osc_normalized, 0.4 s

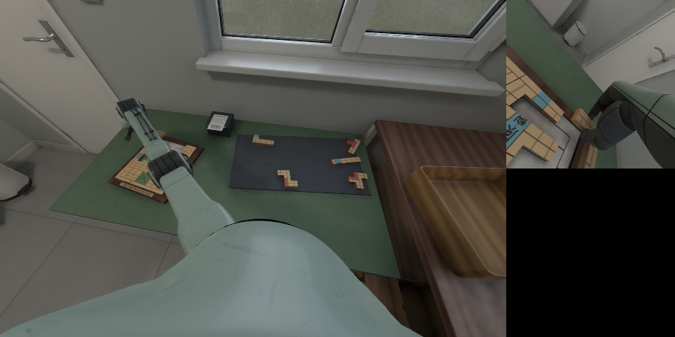R 664 634 85, 34 -8 -94, 24 97 1, 10, tips 20 36 149, 21 77 150, 8 54 76, -13 51 68. Base. Camera 102 10 693, 57 7 -82, 13 -99 0

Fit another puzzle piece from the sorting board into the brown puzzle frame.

[-0.003, 0.002, -0.144, 0.000, 0.000, 0.000, 1.00, 0.000, 0.000, 0.000, 0.000, 0.000, 0.000, 0.000, 0.000, 0.000, 0.000, 0.000, 0.000, 0.000, 0.000, 0.000]
